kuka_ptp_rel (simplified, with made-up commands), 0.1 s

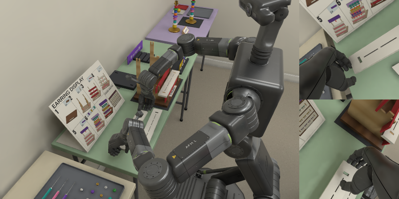R joints 77 17 -98 86 -110 83 -17, 475 -20 82, 9 49 -87, 6 -87 -48, 49, tips 15 17 124, 21 81 126, 4 81 126, -12 79 122, -27 79 109. L joints 65 58 -90 108 45 -59 66, 450 247 69, -16 -5 -99, -99 -3 16, 22, tips 15 -29 124, 20 -66 125, 4 -65 125, -12 -66 121, -28 -68 109. Torso joints 363. Base. Camera 78 832 977, 28 -70 -66, -93 -38 0

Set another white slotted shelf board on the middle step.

R: PTP_REL {A1 0.51, A2 3.39, A3 -0.04, A4 4.41, A5 -0.07, A6 0.52, A7 0.87}
R: GRIP(33.6)
R: SET_index({index_x 0.1, index_y -1.7, index_z -0.7})
R: SET_middle({middle_x 0.0, middle_y -1.7, middle_z -1.0})
L: PTP_REL {A1 -0.17, A2 -1.23, A3 0.37, A4 2.68, A5 -1.15, A6 -3.03, A7 2.73}
L: GRIP(21.8)
L: SET_index({index_x 2.0, index_y -0.8, index_z 0.3})
